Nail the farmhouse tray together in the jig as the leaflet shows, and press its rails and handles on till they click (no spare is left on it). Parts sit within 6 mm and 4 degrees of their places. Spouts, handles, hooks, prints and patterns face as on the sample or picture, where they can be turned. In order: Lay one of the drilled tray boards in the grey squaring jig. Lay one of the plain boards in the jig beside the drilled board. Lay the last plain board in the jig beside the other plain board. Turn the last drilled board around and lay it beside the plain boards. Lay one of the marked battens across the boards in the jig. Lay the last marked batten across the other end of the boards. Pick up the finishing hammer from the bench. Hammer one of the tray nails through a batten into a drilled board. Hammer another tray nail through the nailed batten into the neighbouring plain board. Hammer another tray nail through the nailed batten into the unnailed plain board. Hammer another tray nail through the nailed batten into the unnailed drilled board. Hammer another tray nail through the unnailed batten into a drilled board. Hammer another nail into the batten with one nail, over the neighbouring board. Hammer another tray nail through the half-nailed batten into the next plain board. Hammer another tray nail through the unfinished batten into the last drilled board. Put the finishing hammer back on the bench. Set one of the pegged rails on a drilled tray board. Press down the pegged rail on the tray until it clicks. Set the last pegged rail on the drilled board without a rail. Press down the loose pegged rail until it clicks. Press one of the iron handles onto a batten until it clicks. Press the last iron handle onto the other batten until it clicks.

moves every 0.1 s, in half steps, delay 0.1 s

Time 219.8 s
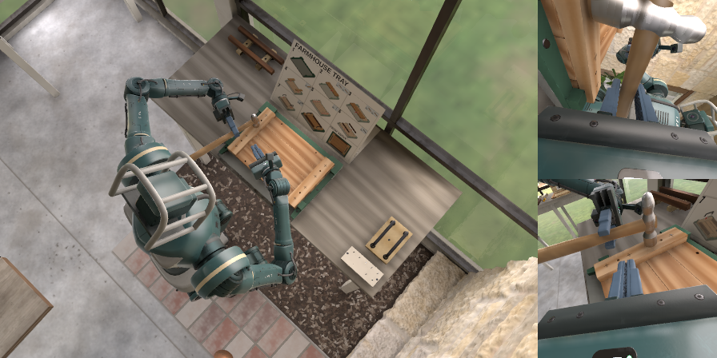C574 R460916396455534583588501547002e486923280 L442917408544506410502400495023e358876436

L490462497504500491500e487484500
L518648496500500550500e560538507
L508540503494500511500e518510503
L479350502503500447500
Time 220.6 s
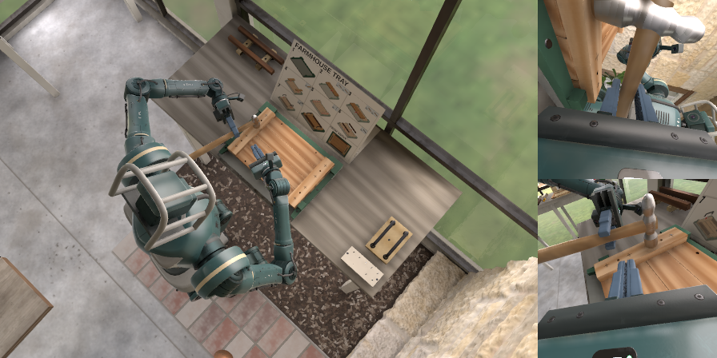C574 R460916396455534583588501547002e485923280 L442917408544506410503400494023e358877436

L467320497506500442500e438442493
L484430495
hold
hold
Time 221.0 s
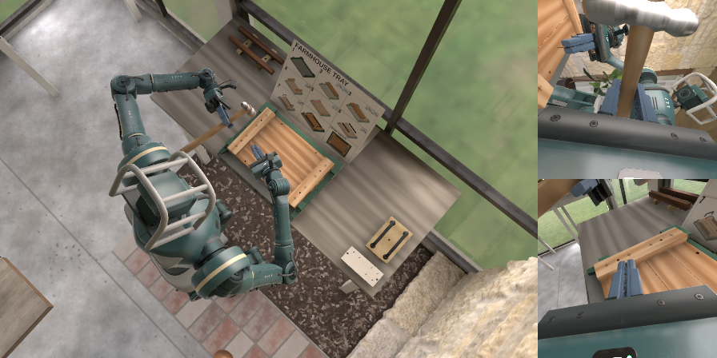C574 R460916396455534583588501548002e486924280 L439892408544495410473404492023e349869434

hold
hold
R486504525502500501500 L476478489499510494500
R473506549 L450456477499520492500
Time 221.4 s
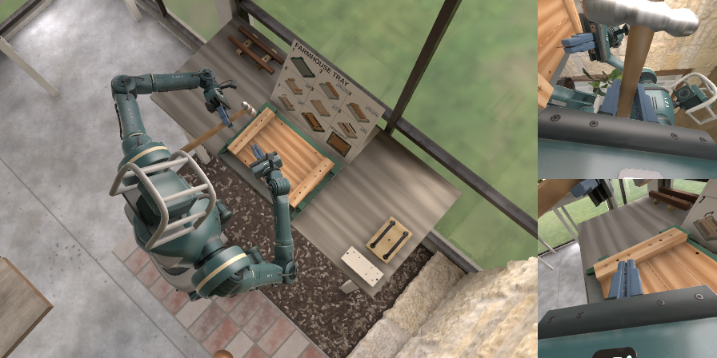C574 R460916397455534583588501548002e486924280 L438891408543494410473404493023e349869435

R462506564504500501500 L442448474500522490500
R461510568 L448456476499518492500
R473516549502500501500 L470474487499512494500
R486522525 L490490497
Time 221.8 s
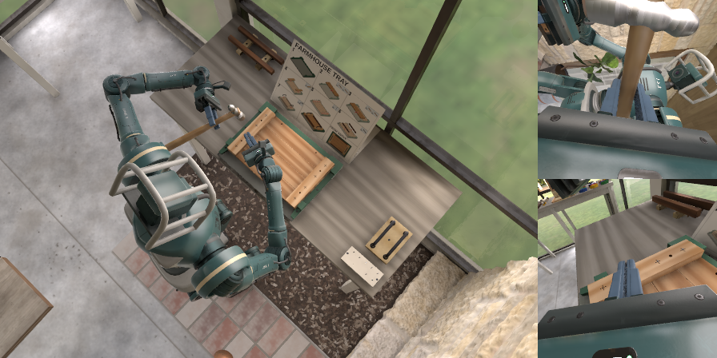C574 R453918409454532583588501548002e481924292 L428882403530492405467406497023e343866433

R496528509
R499528502
R500522497
R500524497
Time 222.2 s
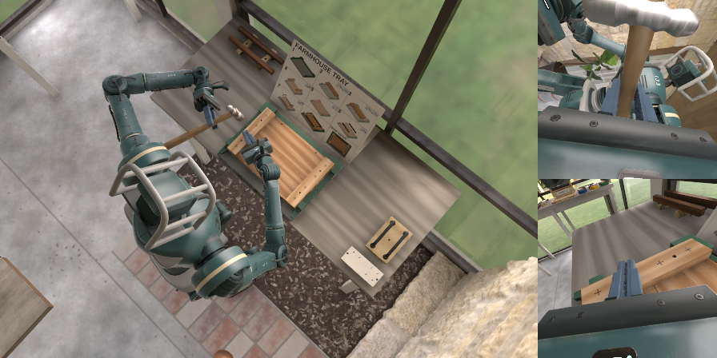C574 R451922413454529584588501548002e478924294 L426881402528492404466406498023e343866433

R501526498
R501528498
R501530498494500498500
R502532497
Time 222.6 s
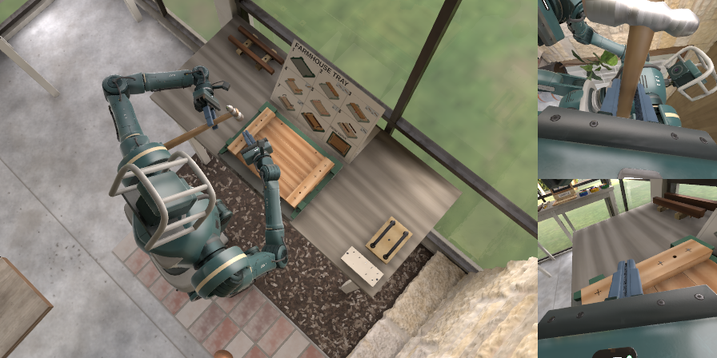C574 R451922413454528584588500548002e478924294 L426881402528492404466406498023e343866433

R502534497
R502538497
R502540497
R502542497
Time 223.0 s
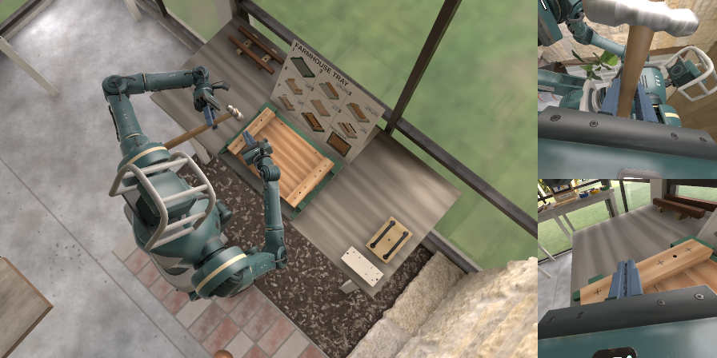C574 R451922413454527585588500547002e478925293 L426881402528492404466406498023e343866433

R502544497
R502544497
hold
R502540497
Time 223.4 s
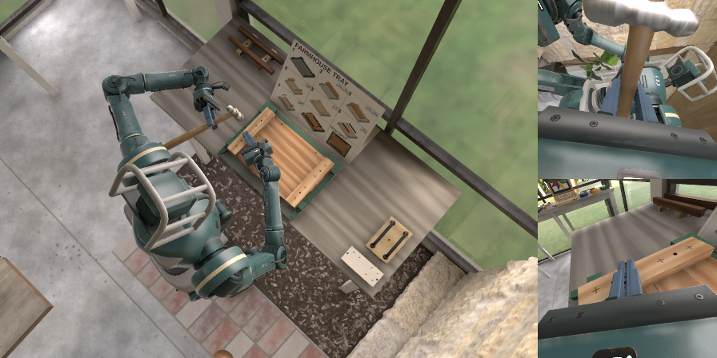C574 R451924413454527585588500547001e477925293 L426881402528492404466406498023e343866433

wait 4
L502500504
hold
L502500504
hold
hold
R501520498494500498500
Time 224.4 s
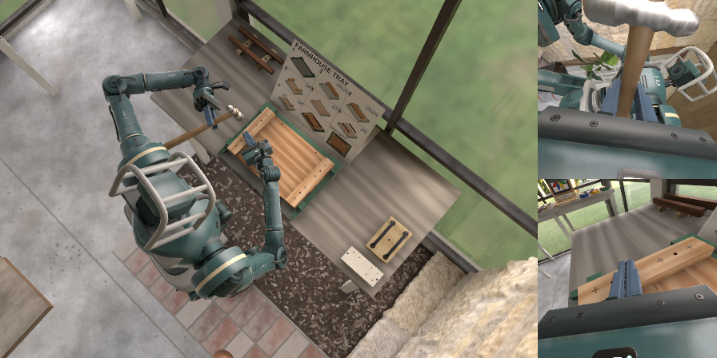C574 R451924413454526585588500547001e477925293 L426881402528492404466406498023e343866433

R500506500500500500512
R500502500
hold
hold
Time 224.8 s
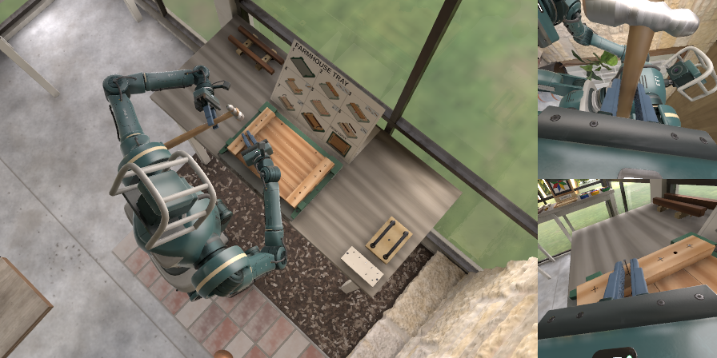C574 R451924413454526585588500547013e477926293 L427882403528492404467406498023e343866433

hold
hold
R510478480 L500506500500500500500
R525460456500502500500 L501534498500498510500
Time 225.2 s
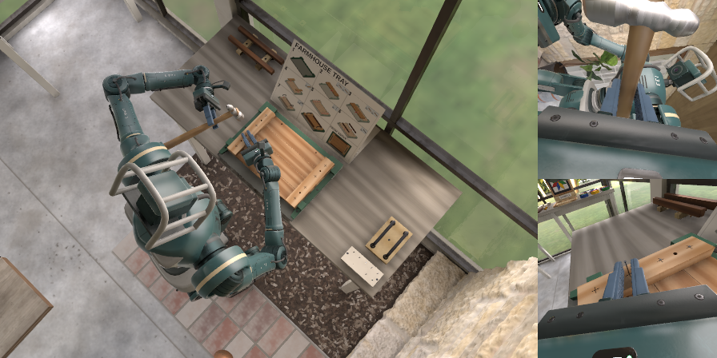C574 R451924413454526585588500548013e477925293 L427881403528492404466406498023e343866433

R544464438500506500500 L521648496504498551500
R555480427500512500500 L532722494507498578500e570554517
R563494423499516502500 L507554498501500516500e516508505
R566500419499516502500 L476362502499500449500
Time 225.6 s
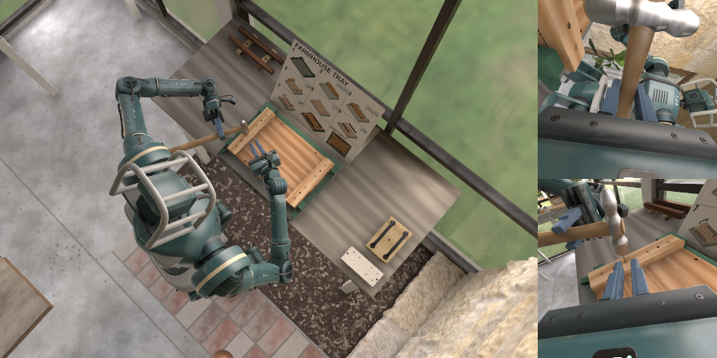C574 R462917399460527588591500542013e482925281 L430911402530502405500400498023e351873435

R565502417498516499500 L491470498503500490500
R567504418498518499500 L519652494504500551500
R571508423499518502500e497488408 L507546500496500512500
R567504421499518502500 L478358503497500448500
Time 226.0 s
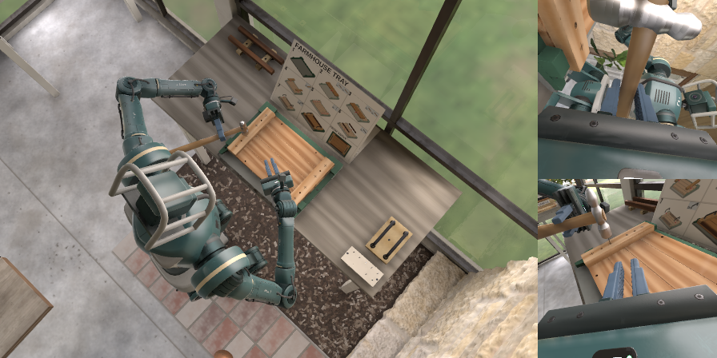C574 R474917382470528591595500531013e485924261 L430911402530504405501400496023e351873435

R564500415500518500500 L491466498503500490500e488484499
R567504418498518499500 L519650494504500551500e556538512
R572508424497518500500 L509544502496500512500
R567504421499518502500 L478356503497500448500
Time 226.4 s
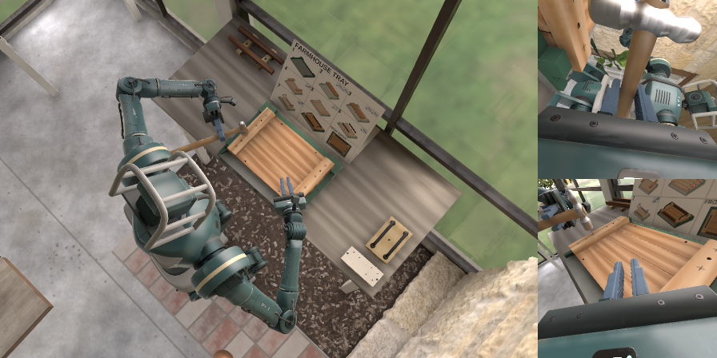C574 R491918363485529594599500516013e484918240 L430913402530503405500400497025e352873435

R565502414500518500500 L490464497503500490500
R566504417498518499500 L519650494505500549500e554542511
R571508423497518500500 L509546502496500512500e516512505
R569504419499518502500e475454444 L479356504498500446500e450458490
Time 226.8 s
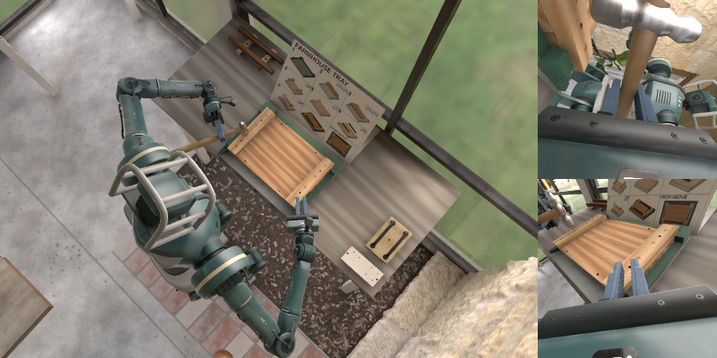C574 R505919345497530595600501503013e483905222 L430914402530503405500400497024e352874435

R565500414500518500500e462470454 L490466497503500490500e487488498
R567502415498518499500e453484462 L519650494504500551500e554544511
R571510423497518500500e452496471 L509542502496500512500e515514504
R569506419499518502500e453504479 L479354504498500446500
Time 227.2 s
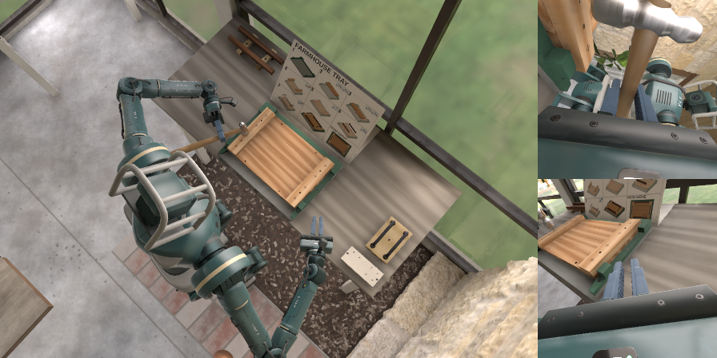C574 R520919327510531595599501489013e476897211 L430914402530503405500400497025e352874435

R566502412500518500500 L490464497503500490500
R567504415500518500500 L518652493504500551500
R571508423497520500500 L509542502496500512500
R569506419497520500500 L479354504497500448500
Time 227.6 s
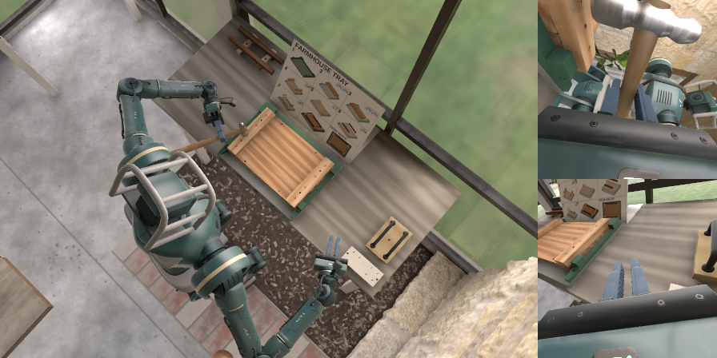C574 R533919310521530593598501478013e466899208 L430913402530504405501400496023e352874435

R565502411500518500500 L490464497503500490500e490482500
R565506414499518502500 L519650494505500549500
R569512422497516500500 L509540502496500512500
R562516421497514500500 L476330505496500439500
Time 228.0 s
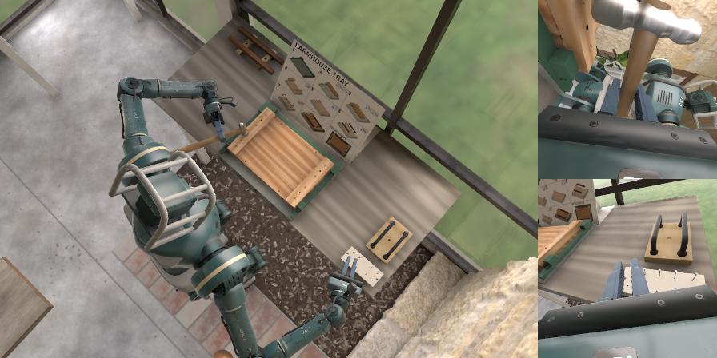C574 R550920290535532588593501463013e463900207 L430915402530503404500400497025e353874435

R546522429500510500500 L470326500499502442500
R531528449500506500500 L484430498
R517520478 L500492503496500495500
hold
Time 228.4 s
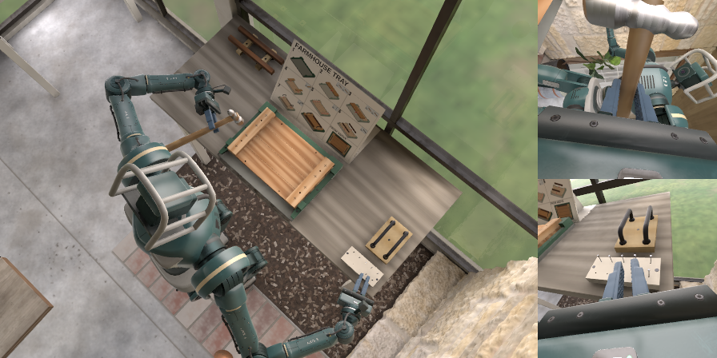C574 R559925277540532586590501457013e464902209 L426889402529493404471404498023e344868433

R498500499
hold
hold
hold
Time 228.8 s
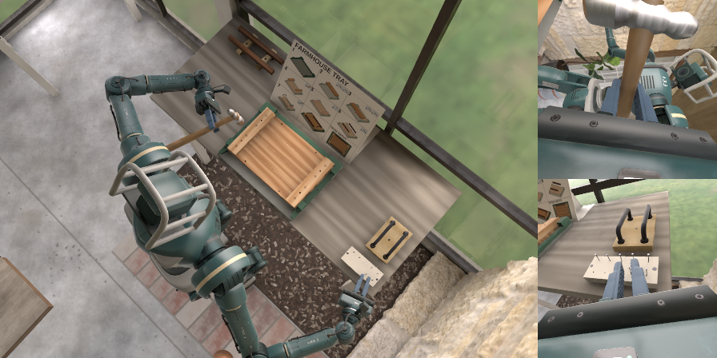C574 R559925276540532586590501457013e464902210 L426889402529493405470405498023e344868433

R500500500
L500498500
hold
L500496497
hold
R503500500
hold
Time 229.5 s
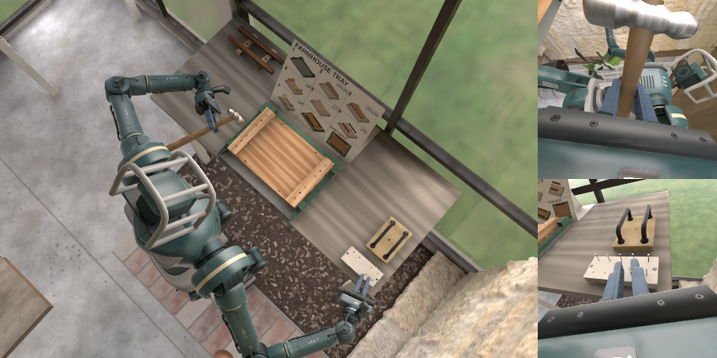C574 R559925277540532586590501457013e464902210 L426889402529493405470405498023e344868433

R500500500
R501506506497500500500
R505520514494500501500
R506528515496500502500
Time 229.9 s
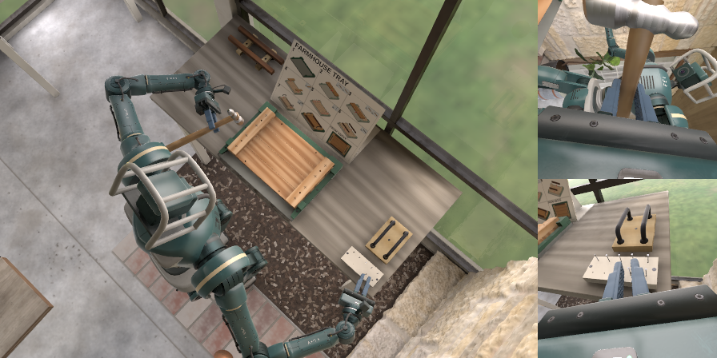C574 R560925277540533585590500457013e465902210 L426889402529493405470405498023e344868433

R506528509496500502500
R502520504
R500508503
hold
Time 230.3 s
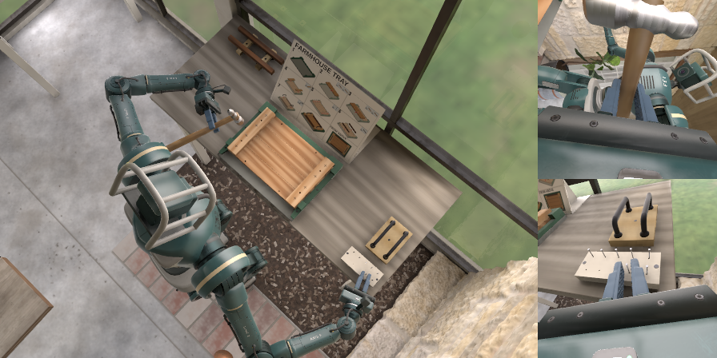C574 R561931279540536584590500457013e467903211 L426889402529493405470405498023e344868433

hold
R500500500500500500487
hold
hold
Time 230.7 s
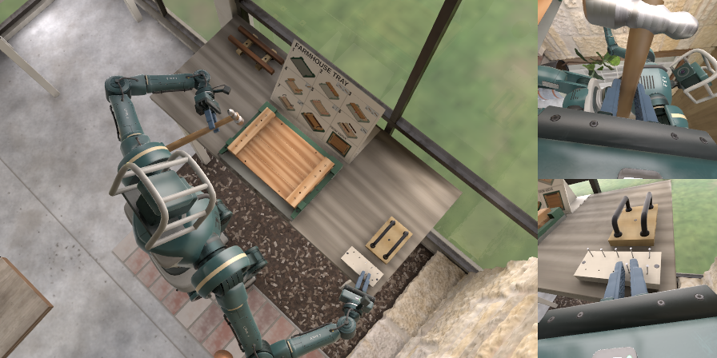C574 R561931280540536584590500457006e467903211 L426889402529493405470405498023e344868433

hold
hold
hold
R500486500 L501498498
R500466500 L507518498502500507500
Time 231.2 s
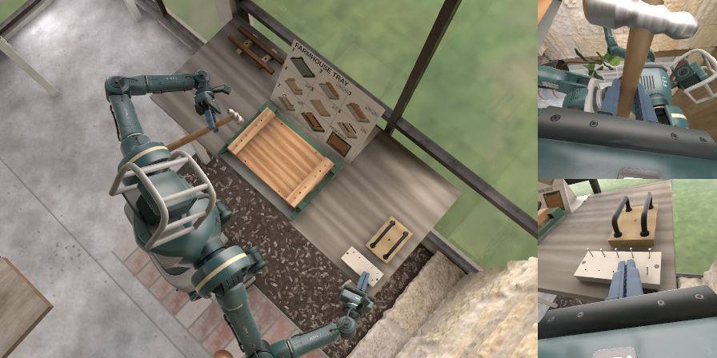C574 R561931280540536584590500457002e467903211 L426889402529493405470405498023e344868433

R497442500 L524634498505500546500e548532513
R491428508500498500500 L532716497506498575500e580560518
R467444537500490500500 L506546499500500513500e515512504
R439468561503484500500 L479354502498500446500e447454490
